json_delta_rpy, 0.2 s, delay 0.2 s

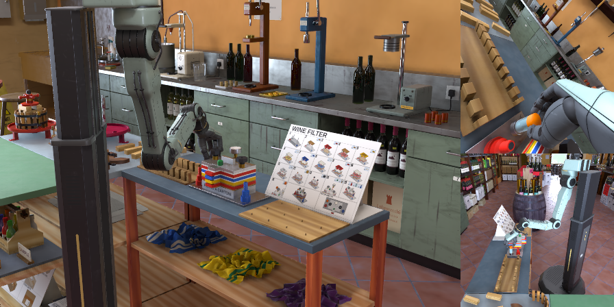R 279 534 92, 17 -4 -98, 41 91 3, 21, tips 20 33 148, 30 74 150, 6 72 149, -13 52 68. Base. Camera 353 -1784 763, 0 96 -27, 100 0 -1

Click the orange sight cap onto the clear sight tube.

{"arm": {"position": {"x": -0.5, "y": 0.1, "z": 7.8}, "grip": 0.05}}
